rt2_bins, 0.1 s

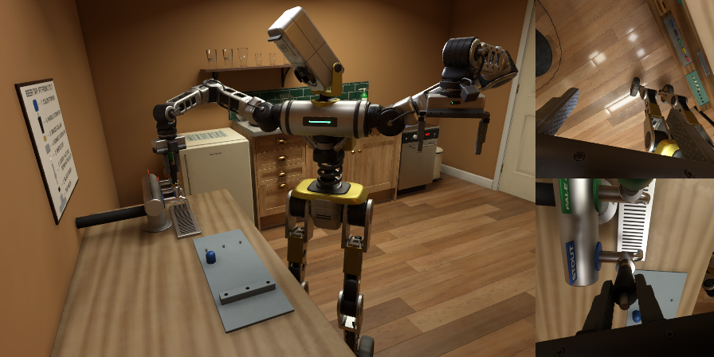R 273 -517 268, 0 0 -100, -89 46 0, 26. L 330 374 423, 0 0 -100, 0 -100 0, 110. Base. Camera 1198 307 641, -85 -40 -34, -41 91 -5

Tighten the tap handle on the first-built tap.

0 128 128 128 128 128 83 254 128 128 128 128 128 128 0 128 128 128
